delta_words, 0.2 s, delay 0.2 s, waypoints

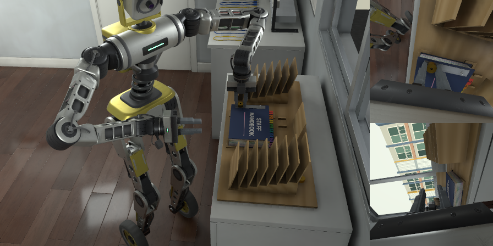R 2 874 1086, 100 1 -4, -1 100 -9, 30. L 177 946 1311, 0 100 0, 99 0 -13, 22. Base. Camera 1894, -3 62 78, 100 5 0

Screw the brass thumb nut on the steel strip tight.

R left 1 away 1 tipaway 0 L left 2 tipaway 0 open 10 B500500500
